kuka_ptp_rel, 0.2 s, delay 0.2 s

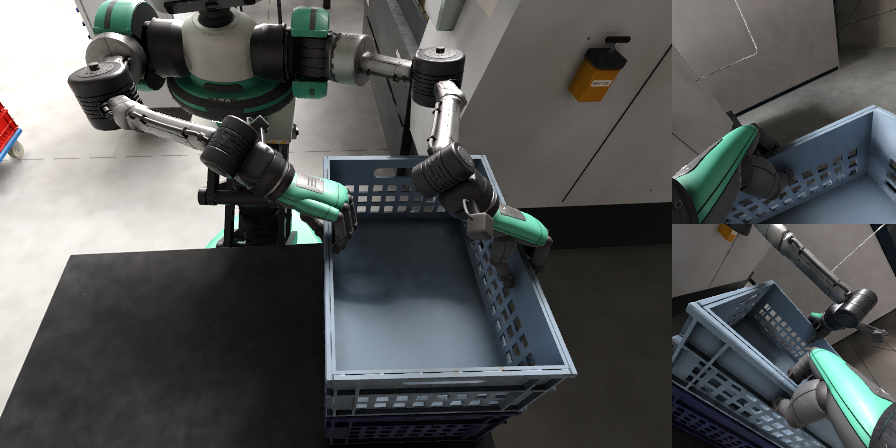R joints 109 -12 -83 45 117 -56 -42, 539 269 1054, 13 21 -97, -5 98 21, 0, tips 15 32 124, 21 46 124, 5 47 123, -13 48 122, -28 50 109. L joints 119 59 -101 74 46 -95 107, 615 548 1055, 29 20 -93, 6 -98 -19, 0, tips 14 -37 124, 19 -51 124, 4 -50 125, -14 -51 122, -31 -57 109. Torso joints 203. Camera 935 262 1553, -64 1 -77, -2 100 3

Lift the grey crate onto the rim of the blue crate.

R: PTP_REL {A1 -0.01, A2 0.01, A3 -0.09, A4 0.12, A5 -0.14, A6 0.31, A7 0.46}
L: PTP_REL {A1 -0.05, A2 -0.06, A3 0.00, A4 -0.10, A5 0.01, A6 0.06, A7 -0.01}
